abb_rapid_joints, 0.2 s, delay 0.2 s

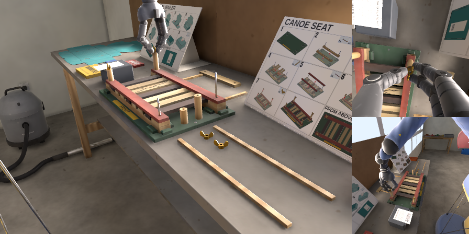R joints 134 -12 -145 89 -24 44 -169, 783 170 964, 0 0 -100, 100 8 0, 6, tips 0 -18 175, 15 14 180, -15 6 176. Torso joints 593. Base. Camera 256 -957 1244, 42 80 -43, 86 -50 -8
MoveAbsJ [134.2,-12.2,-144.9,89.4,-24.1,43.6,-168.6], vmax, fine, tool0;
g_MoveTo 5.5;
Set_thumb [0.0,-18.2,175.3];
Set_index [15.2,13.9,179.6];
Set_middle [-15.2,5.8,176.1];
Set_torso [592.7];
Set_base [0.0,0.0,0.0];

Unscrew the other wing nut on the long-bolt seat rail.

MoveAbsJ [132.3,-10.1,-141.2,88.9,-30.2,42.5,-155.6], vmax, fine, tool0;
g_MoveTo 39.9;
Set_thumb [0.0,-34.5,175.9];
Set_index [15.2,32.0,177.9];
Set_middle [-15.2,30.1,177.2];
